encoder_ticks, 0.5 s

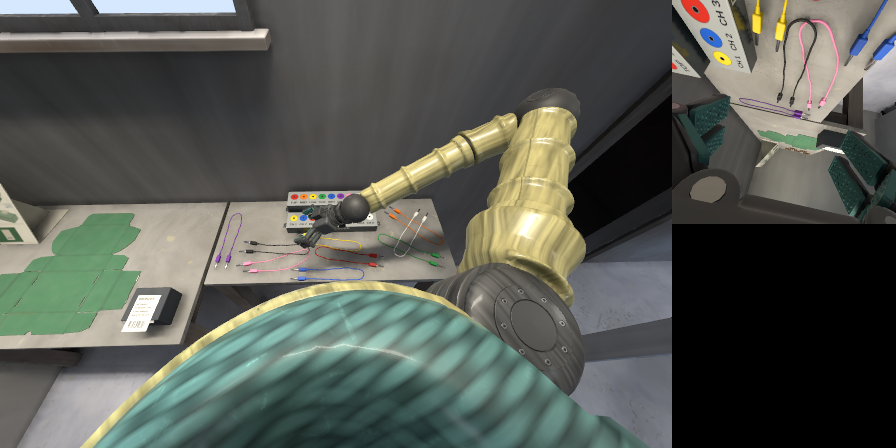R joints 101 67 43 135 13 21 64, 562 -165 177, 48 60 -64, -78 62 -1, 112. Torso joints 821. Base. Head -30 54. Camera 113 -38 840, 50 -29 -81, -51 -86 0
3201,2808,2533,3589,2192,2291,2780,112,821,0,0,2048,1701,2667

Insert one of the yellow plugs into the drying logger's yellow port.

3111,2827,2580,3504,2124,2221,2802,52,821,0,0,2048,1703,2666
